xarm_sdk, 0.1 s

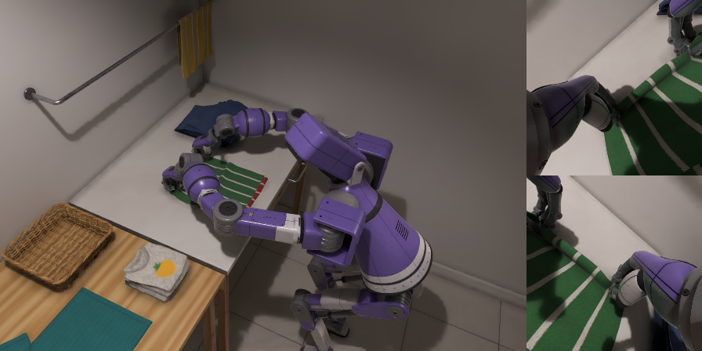R 728 -100 833, -2 1 -100, 99 14 -2, 0, tips 17 46 118, 21 60 124, 4 61 123, -13 62 122. L 729 91 833, -3 -1 -100, -99 13 3, 0, tips 17 -46 119, 21 -60 124, 4 -61 123, -13 -62 122. Base. Camera -20 1036 2032, 27 -67 -69, -90 -42 5
right.set_servo_cartesian([727.9, -100.4, 833.1, -178.7, -0.6, 98.0])
right.set_gripper_position(0)
right.move_thumb(17.0, 46.2, 118.4)
right.move_index(20.8, 59.9, 123.6)
right.move_middle(4.4, 60.7, 123.0)
right.move_ring(-12.7, 62.4, 122.0)
left.set_servo_cartesian([728.6, 90.7, 833.2, 178.5, -0.5, -97.7])
left.set_gripper_position(0)
left.move_thumb(17.2, -45.9, 118.8)
left.move_index(20.5, -60.1, 123.7)
left.move_middle(3.8, -61.2, 122.8)
left.move_ring(-12.7, -62.2, 122.1)
base.move(0.0, 0.0, 0.0)

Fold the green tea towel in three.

right.set_servo_cartesian([726.4, -100.1, 829.1, -178.3, -0.5, 98.1])
right.move_thumb(16.9, 47.6, 118.9)
right.move_index(20.7, 53.2, 122.1)
right.move_middle(4.4, 58.6, 124.0)
right.move_ring(-12.7, 59.0, 122.0)
left.set_servo_cartesian([726.3, 90.5, 829.2, 178.0, -0.5, -97.8])
left.move_thumb(16.2, -46.9, 118.7)
left.move_index(20.7, -54.2, 122.0)
left.move_middle(3.8, -58.6, 122.8)
left.move_ring(-12.7, -58.2, 122.1)
